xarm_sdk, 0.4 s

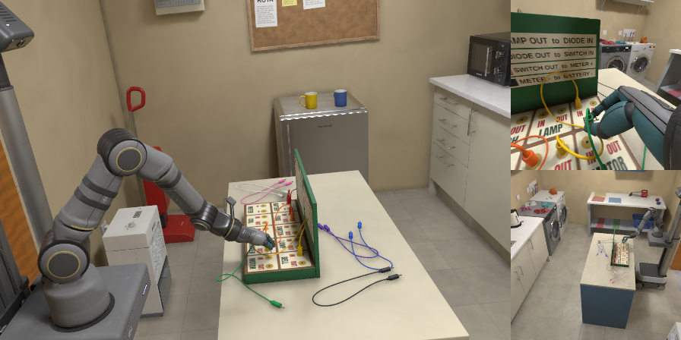R 518 236 92, 43 52 -73, 77 -64 -1, 3, tips 11 27 105, 14 47 106, 5 38 54. Base. Camera 515 -844 756, -1 93 -37, 100 -2 -9
arm.set_servo_cartesian([518.0, 236.1, 92.0, -179.6, -42.8, 49.8])
arm.set_gripper_position(32)
arm.move_thumb(11.1, 26.9, 104.6)
arm.move_index(13.9, 47.3, 106.0)
arm.move_middle(5.4, 37.7, 53.6)
base.move(0.0, 0.0, 0.0)

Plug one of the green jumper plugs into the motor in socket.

arm.set_servo_cartesian([511.9, 244.3, 77.3, -172.6, -44.5, 44.9])
arm.set_gripper_position(0)
arm.move_thumb(14.1, 35.9, 102.6)
arm.move_index(14.5, 38.1, 102.7)
arm.move_middle(5.3, 37.3, 53.0)
